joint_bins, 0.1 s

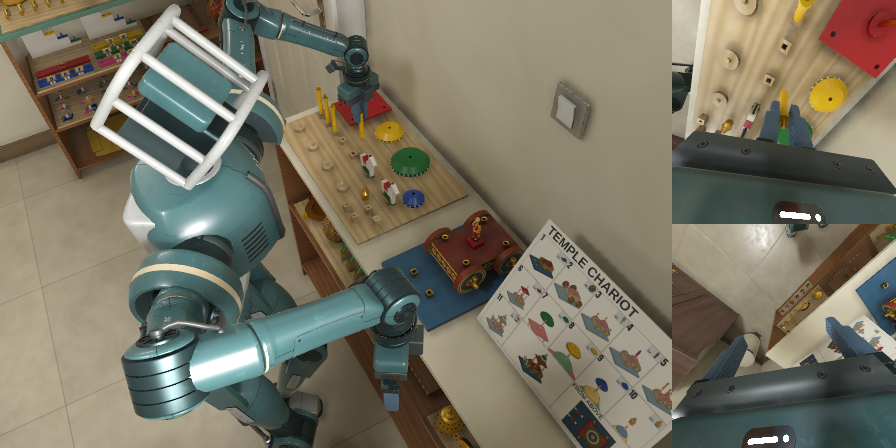R joints -22 135 28 113 -52 74 -143, 392 -277 345, 0 0 -100, 0 100 0, 110. L joints 47 110 -75 101 100 -63 -51, 249 586 140, -1 0 -100, 67 74 -1, 14. Torso joints 445. Base. Camera 432 -731 1238, -14 64 -76, 99 11 -9

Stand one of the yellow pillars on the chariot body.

128 128 128 128 128 128 128 255 129 116 140 127 123 116 140 18 128 128 128 128
